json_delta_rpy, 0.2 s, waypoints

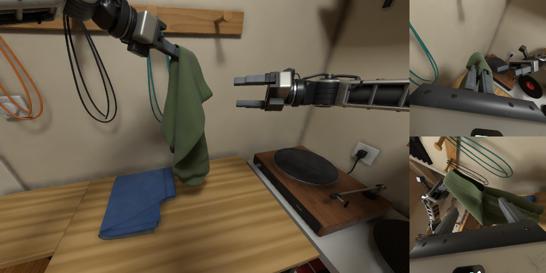R 532 -228 1239, 51 86 -8, 54 -39 -75, 92. L 596 -62 1340, 47 -77 -42, -85 -52 0, 9. Base. Head -14 29. Camera 129 -22 1341, 85 -22 -48, -25 -97 0

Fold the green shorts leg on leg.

{"right": {"position": {"x": 8.1, "y": 1.9, "z": -2.4}, "rotation": {"roll": 3.7, "pitch": 1.9, "yaw": -5.6}}, "left": {"position": {"x": 1.3, "y": 0.8, "z": 0.7}, "rotation": {"roll": -0.1, "pitch": -0.1, "yaw": 0.1}, "grip": 0.05}, "base": {"forward": 0.2, "left": 0.1, "turn_left": -0.1}}
